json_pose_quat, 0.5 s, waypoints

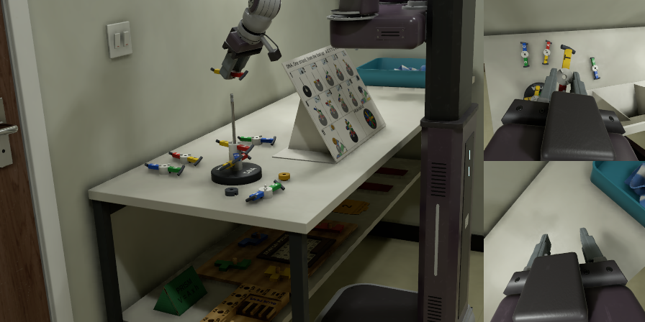R 276 -559 1004, 46 -37 -80, -63 -78 0, 60. L 351 311 1056, 59 -21 -78, -31 -95 3, 30. Base. Camera -517 1851 1350, 46 -84 -29, -88 -47 -6
{"right": {"position": [0.276, -0.559, 1.004], "rotation": [0.105, 0.896, -0.317, 0.295], "gripper": 0.060}, "left": {"position": [0.351, 0.311, 1.056], "rotation": [0.064, 0.932, -0.144, 0.325], "gripper": 0.030}, "base": [0.000, 0.000, 0.000]}

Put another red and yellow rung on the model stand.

{"right": {"position": [0.275, -0.559, 1.005]}, "left": {"position": [0.288, 0.428, 1.064], "rotation": [-0.045, 0.938, 0.130, 0.319], "gripper": 0.000}}
